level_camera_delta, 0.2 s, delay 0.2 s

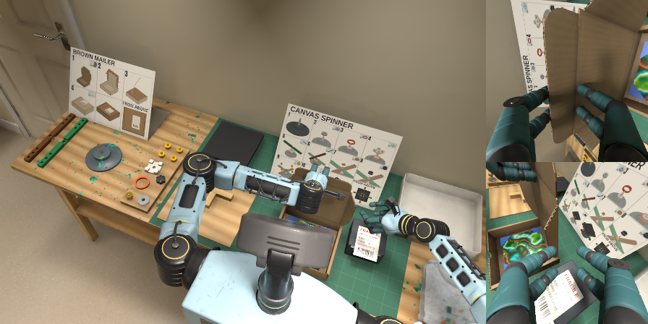R 409 1074 657, -46 63 63, 76 -9 64, 28, tips 19 -22 131, 19 22 131, -19 22 131, -19 -22 131. L 242 1008 746, 29 61 74, -24 79 -56, 28, tips 19 22 131, 19 -22 131, -19 -22 131, -19 22 131. Base. Camera 1270, 0 78 63, 100 0 0

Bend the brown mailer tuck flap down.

R500500500500500500501i500500500m500500500r500500500 L491508476561501475499t500500500i500500500m500500500 B500500500
